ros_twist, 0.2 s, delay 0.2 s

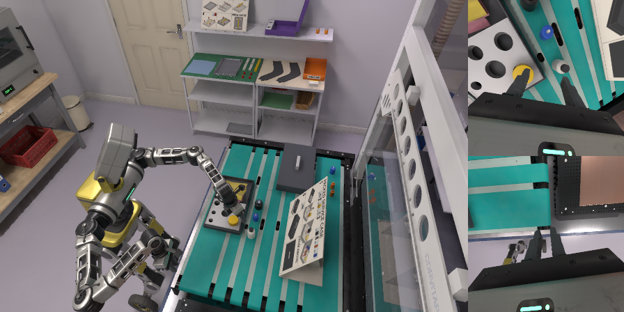R 426 -239 182, 26 0 -97, 17 -98 5, 18. L 613 100 118, 30 6 -95, 75 -64 19, 62. Base. Camera 848 -677 1370, -21 67 -71, 96 27 -4

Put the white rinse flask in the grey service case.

right_twist: {linear: {x: 0.000, y: 0.000, z: 0.000}, angular: {x: 0.00, y: 0.00, z: 0.00}}
right_gripper: {position: 0.018}
left_twist: {linear: {x: 0.074, y: -0.027, z: -0.005}, angular: {x: 0.44, y: -0.32, z: -0.79}}
left_gripper: {position: 0.062}
cmd_vel: {linear: {x: 0.000, y: 0.000}, angular: {z: 0.00}}
